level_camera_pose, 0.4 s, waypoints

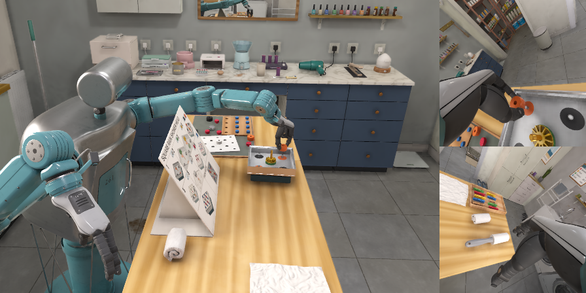R -229 516 573, 0 100 0, 71 0 -71, 96, tips 15 -12 123, 21 106 124, 4 106 125. L 256 655 1353, 0 100 0, -78 0 -63, 16, tips 15 -25 124, 15 -68 125, 6 -45 65. Base. Camera 1588, 0 44 90, 100 -1 0
R443629393500600500571500429096t500500500i500500500m500500500 L564664588500600500422500437016t500500500i500500500m500500500 B500500500

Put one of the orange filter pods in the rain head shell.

L564669588500600500422500437000t500494499i501506499
